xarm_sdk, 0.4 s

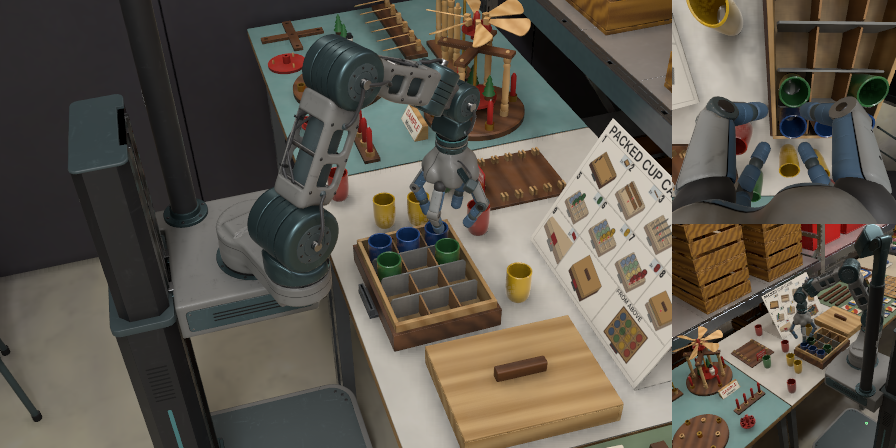R 441 12 120, -3 1 -100, -73 69 3, 65, tips 0 -42 158, 41 0 158, 0 42 158, -41 0 158. Base. Camera -5 -1197 1142, 14 77 -63, 97 -24 -7
arm.set_servo_cartesian([440.6, 12.1, 120.5, 178.4, -0.5, -133.5])
arm.set_gripper_position(345)
arm.move_thumb(0.0, -41.8, 157.6)
arm.move_index(41.3, 0.0, 157.5)
arm.move_middle(0.0, 42.3, 158.0)
arm.move_ring(-41.4, 0.0, 157.6)
base.move(0.0, 0.0, 0.0)

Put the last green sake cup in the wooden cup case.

arm.set_servo_cartesian([471.8, 108.5, 124.2, 178.9, -0.6, -133.5])
arm.set_gripper_position(344)
arm.move_thumb(0.0, -42.3, 157.4)
arm.move_middle(0.0, 41.9, 157.9)
arm.move_ring(-42.2, 0.0, 157.6)
